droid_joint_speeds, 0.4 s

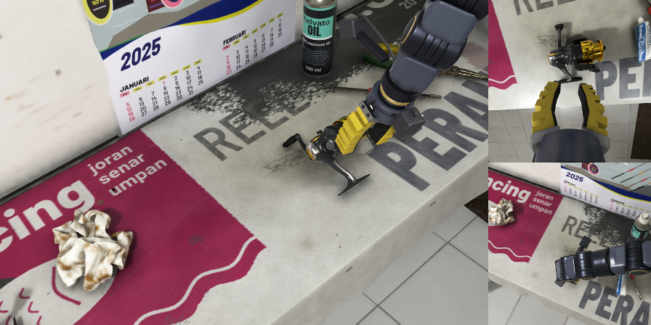R joints -23 23 -8 13 -16 21 -46, 480 214 92, 15 -31 -94, -99 -4 -14, 30. Camera 785 619 564, -23 -66 -72, -92 39 -6

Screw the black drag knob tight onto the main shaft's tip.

[0.06, 0.09, -0.11, -0.06, -0.22, 0.03, -0.21, 0.68]
